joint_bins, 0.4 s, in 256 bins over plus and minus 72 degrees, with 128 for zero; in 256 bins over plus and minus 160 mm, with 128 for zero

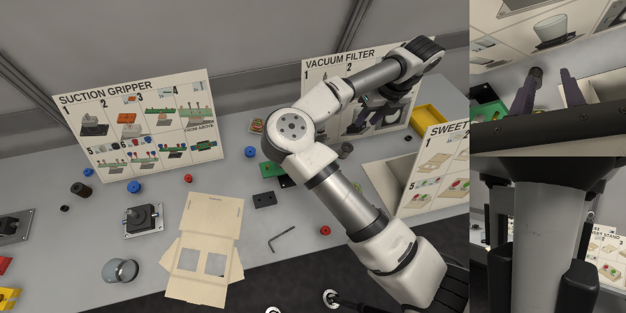R joints -32 98 84 108 80 94 109, 676 -182 125, -1 1 -100, -10 -100 -1, 38. Torso joints 605. Base. Camera 356 293 655, 49 -8 -87, -22 -97 -4

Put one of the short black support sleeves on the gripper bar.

153 126 132 113 131 127 147 87 128 128 128 128
